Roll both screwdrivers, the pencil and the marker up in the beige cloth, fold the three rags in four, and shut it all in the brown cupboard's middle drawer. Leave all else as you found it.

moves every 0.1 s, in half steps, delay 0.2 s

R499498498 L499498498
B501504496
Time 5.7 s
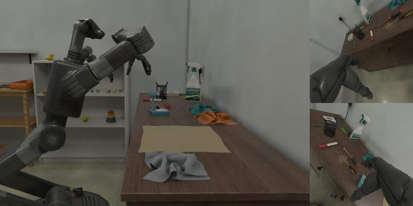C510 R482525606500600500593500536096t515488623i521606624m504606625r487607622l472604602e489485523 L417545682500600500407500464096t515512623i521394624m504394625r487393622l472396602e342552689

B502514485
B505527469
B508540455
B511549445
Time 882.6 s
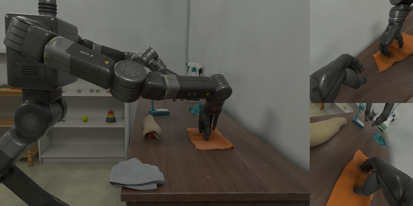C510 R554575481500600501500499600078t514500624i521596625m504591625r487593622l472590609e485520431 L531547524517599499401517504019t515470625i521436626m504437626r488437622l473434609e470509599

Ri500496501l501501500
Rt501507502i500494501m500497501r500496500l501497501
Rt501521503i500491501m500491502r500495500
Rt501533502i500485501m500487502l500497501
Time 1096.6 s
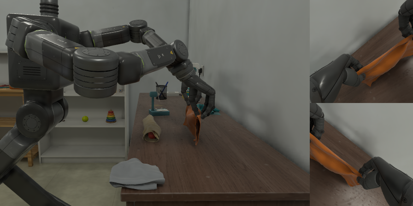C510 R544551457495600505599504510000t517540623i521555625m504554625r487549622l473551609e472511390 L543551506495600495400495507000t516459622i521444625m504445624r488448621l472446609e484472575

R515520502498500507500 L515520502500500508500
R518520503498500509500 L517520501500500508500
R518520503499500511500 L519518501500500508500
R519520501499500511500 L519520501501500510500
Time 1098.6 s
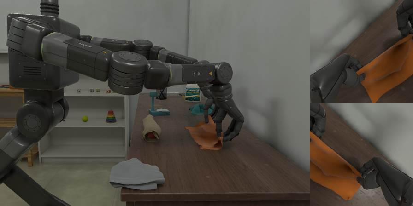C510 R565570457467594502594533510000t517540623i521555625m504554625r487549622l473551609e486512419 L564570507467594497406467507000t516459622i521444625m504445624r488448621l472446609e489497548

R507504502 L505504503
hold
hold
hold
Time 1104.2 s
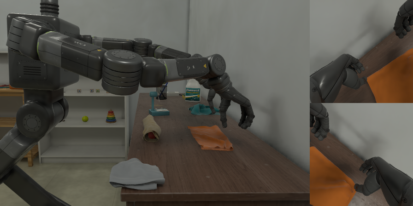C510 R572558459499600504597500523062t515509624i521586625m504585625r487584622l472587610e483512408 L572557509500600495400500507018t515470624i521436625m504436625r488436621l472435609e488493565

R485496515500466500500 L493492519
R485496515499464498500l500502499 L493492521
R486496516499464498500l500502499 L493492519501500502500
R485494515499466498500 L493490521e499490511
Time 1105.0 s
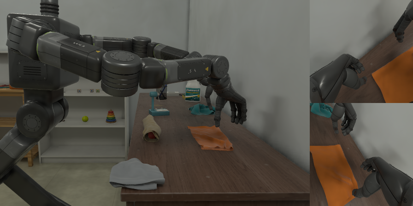C510 R567557464498600502577500564074t515502624i521591625m504591625r487592622l473591608e483512409 L570555517499600495400500507018t515470624i521436625m504436625r488436621l472435609e487490572

R485504521499466498500 L494492523
R483508521500466500500 L493494525
R484508525500466500500 L493496525
R484512523500466500500 L493496525
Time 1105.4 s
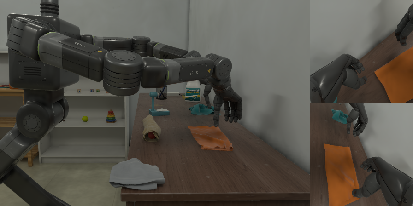C510 R565558468499600501560500580074t515502624i521591625m504591625r487592622l473592608e484513411 L569554521499600495400500507018t515470624i521436625m504436625r488436621l472435609e486489576

R484512525501466498500 L493496525
R484512523501466498500 L493496525
R484510525500466500500 L493496527
R484510525500466500500 L493496525
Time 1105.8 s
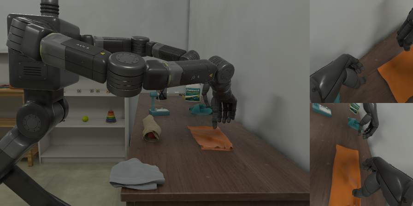C510 R563561472499600501543499590074t515502624i521591625m504591625r487592622l473592608e485514416 L568554525499600495400500508018t515470624i521436625m504436625r488436621l472435609e484489580

R484510525500466500500 L491496526e494494516
R484510523501466498500 L493496525
R486512523499466498500 L493494525
R485516521499466498500 L492496523
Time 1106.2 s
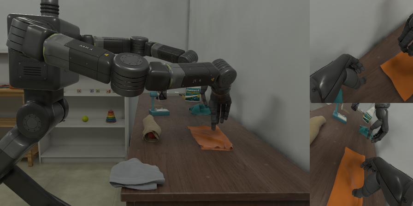C510 R560564478499600501518499598074t515502624i521591625m504591625r487592622l473592608e487514424 L567553531499600495400500507018t515470624i521436625m504436625r488436621l472435609e483488584

R487522520500470500500 L492494523
R491532513500482500500 L493496519
R493538506500492500500 L493496512
R494534502 L495498505
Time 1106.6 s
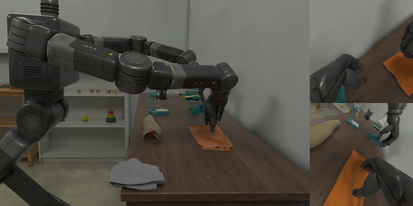C510 R558568481500600501499499600074t515502624i521591625m504591625r487592622l473592608e489513433 L566553535499600495400500507018t515470624i521436625m504436625r488436621l472435609e481488588

R496524499 L497498503
R498510499
hold
hold
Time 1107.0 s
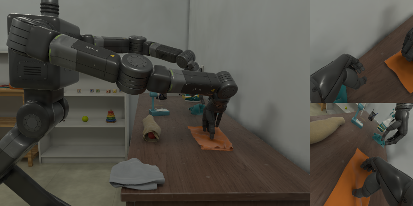C510 R558574482500600501498499600074t515502624i521591625m504591625r487592622l473592608e489515436 L566553536499600495400500508018t515470624i521436625m504436625r488436621l472435609e481488589

hold
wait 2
R495496497 L497496497
hold
hold
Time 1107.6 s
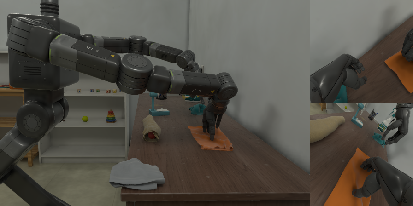C510 R558574482500600501498499600074t515502624i521591625m504591625r487592622l473592608e489515436 L566553536499600495400500507018t515470624i521436625m504436625r488436621l472435609e481488589

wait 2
R498498499
R498502499
R496506499
R496508499
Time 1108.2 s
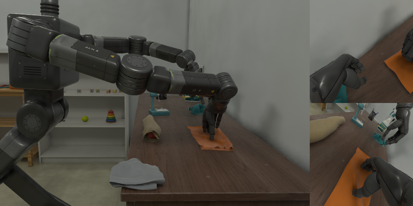C510 R558574481500600501499499600074t515502624i521591625m504591625r487592622l473592608e488515436 L566553536499600495400500507018t515470624i521436625m504436625r488436621l472435609e481488589

R496508499
R498508499
R498510499
Rt500501500
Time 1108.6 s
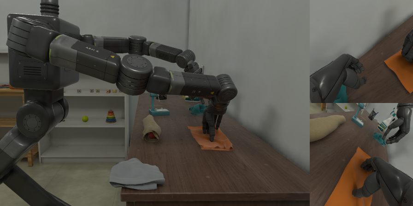C510 R558575481500600501499499600075t515501624i521591625m504591625r487592622l473592608e488515437 L566553536499600495400500507018t515470624i521436625m504436625r488436621l472435609e481488589

R495508497
Rt500502500
Rm499501501
Rt500502500m499501501
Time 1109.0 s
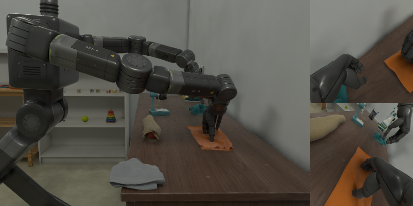C510 R558575482500600501499499600075t515501624i521591625m504591625r487592622l473592608e489515437 L566553536499600495400500507018t515470624i521436625m504436625r488436621l472435609e481488588

hold
Rt500503501
Rm500502501
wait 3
Rt500505500i500493500m500495500r500495500l500494501
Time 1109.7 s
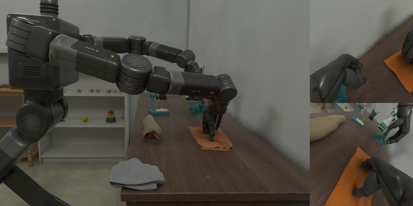C510 R558575481500600501499499600074t515502625i521591625m504591625r487592622l473592608e489515437 L566553536499600495400500507018t515470624i521436625m504436625r488436621l472435609e481488588

R496508495t500510500i500488500m500489500r500490500l500489501
R496508493t500511500i500489500m500488500r500489500l500496500
R496508493t500512500m500494500r500495500l500500499
R494508493m500495500r500495500l500499499
R493508491t500514499i500493499r500493500l500492500
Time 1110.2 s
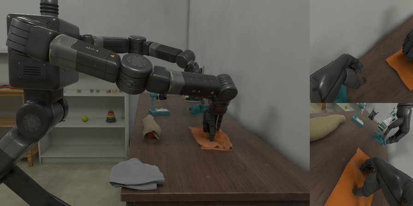C510 R558575481500600501499499600058t515507624i521579625m504582625r487582622l473585609e489515437 L566553536499600495400500507018t515470624i521436625m504436625r488436621l472435609e481488588

R493508491t502528496i500484498m500491499r500493500
R495508491t503540489i500477495m500487497r500494500l500493500
R496508493t503531491m500487497r500493500l500493500
R496504493t501511497i500490498m500491499r500490500l500490500
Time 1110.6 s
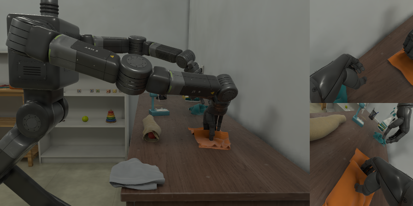C510 R558576480500600501498499600010t517540619i521561622m504570623r487574622l473575609e488515436 L566553536499600495400500507018t515470624i521436625m504436625r488436621l472435609e481488588

R495504491t499493504i500498502m500496502r500489500l500490500
R495504489t499490505i500499502r500491500l500492500
R495506489t499491504m500498502r500493499l500493500
Rt499493502i500500501m500498501r500495500l500495500
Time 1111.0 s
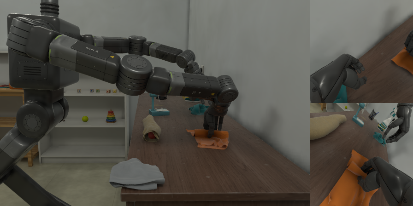C510 R558575479500600502498498600008t516538621i521558623m504565624r487563622l473565609e488515435 L566553536499600495400500507018t515470624i521436625m504436625r488436621l472435609e481488589

Rt499495502m500498501r500496500l500496500
Rt499494502l500497500
Ri500501501r500498500
Ri500500501m500499500r500498500l500498500
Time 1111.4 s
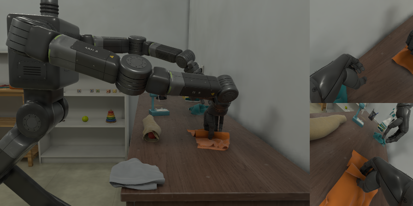C510 R558575479500600502498498600012t516534623i521558624m504563625r487556622l472558609e488515435 L566553536499600495400500507018t515470624i521436625m504436625r488436621l472435609e481488589

hold
Rt500499500i500499500m500497500r500498500
Rt500503499i500496499m500496500l500499500
Rt500505499i500496499
R495508495t500505499i500496499m500497500l500499500
Rr500499500l500499500
